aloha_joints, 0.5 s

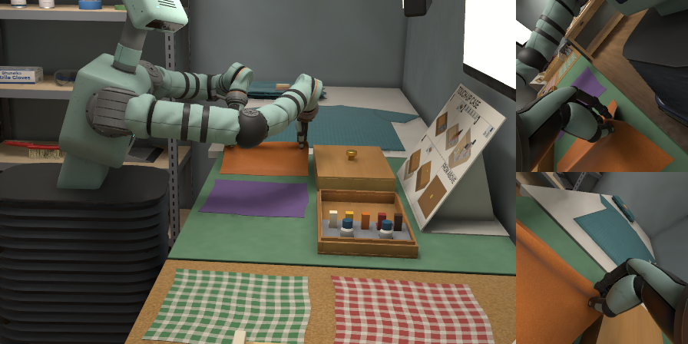R joints 98 27 -56 70 112 -78 0, 605 88 67, 0 1 -100, 17 99 1, 0, tips 13 26 104, 19 39 104, 5 38 103. L joints 70 65 -39 131 126 -84 2, 395 95 67, 0 -1 -100, 17 99 -1, 0, tips 13 -30 104, 19 -45 104, 4 -39 105. Torso joints 106. Base. Camera 383 -1707 553, 5 95 -30, 100 -5 1
[1.229, 1.127, -0.673, 2.287, 2.199, -1.473, 0.038, 0.00, 0.013, -0.030, 0.104, 0.019, -0.045, 0.104, 0.004, -0.039, 0.105, 1.710, 0.467, -0.985, 1.214, 1.949, -1.363, 0.006, 0.00, 0.013, 0.026, 0.104, 0.019, 0.039, 0.104, 0.005, 0.038, 0.103, 0.106, 0.000, 0.000, 0.000]

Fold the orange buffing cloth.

[1.259, 1.298, -0.557, 2.247, 2.465, -1.535, -0.056, 0.00, 0.013, -0.039, 0.101, 0.019, -0.045, 0.103, 0.005, -0.033, 0.102, 1.849, 0.365, -0.963, 1.036, 2.017, -1.437, 0.016, 0.00, 0.014, 0.036, 0.101, 0.018, 0.035, 0.103, 0.005, 0.036, 0.102, 0.106, 0.000, 0.000, 0.000]
